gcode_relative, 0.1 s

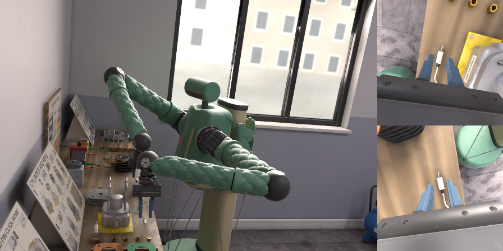R 481 178 38, -7 -34 -94, -98 20 0, 28. L 568 579 38, 4 24 -97, 98 -20 -1, 28. Camera 1011 1782 715, -43 -88 -23, -90 41 12

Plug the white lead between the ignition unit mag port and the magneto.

T1 G91 G1 X-0.1 Y0.0 Z-5.2 A0.2 B-0.1 C-0.4 S27.7
T2 G91 G1 X0.0 Y0.0 Z-5.7
